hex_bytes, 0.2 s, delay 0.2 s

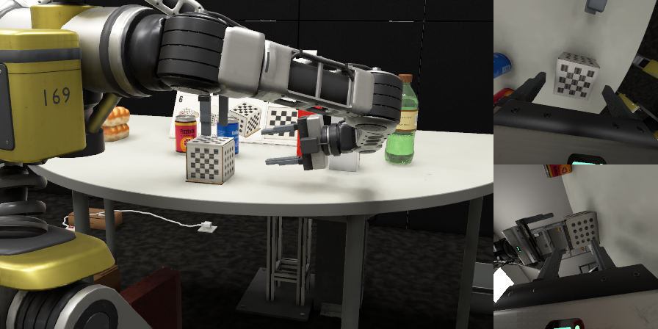R 51 257 1171, -95 17 27, 16 99 -5, 56. L -69 216 1204, 0 100 0, -27 0 -96, 108. Base. Camera 338, 0 25 97, 100 -1 0

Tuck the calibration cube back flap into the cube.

8017F77E48008008007E08008037B080080080005A800800800
